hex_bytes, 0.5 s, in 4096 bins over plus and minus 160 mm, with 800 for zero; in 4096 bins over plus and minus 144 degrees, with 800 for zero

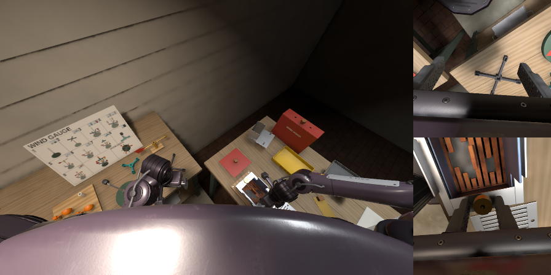R 292 767 120, -1 100 0, 85 1 52, 37. L -146 608 149, 0 100 0, -100 0 1, 110. Base. Camera 841, 0 84 54, 100 0 0

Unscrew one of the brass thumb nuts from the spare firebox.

80C8057FF7FC802B94A97800800800800800800000800800800
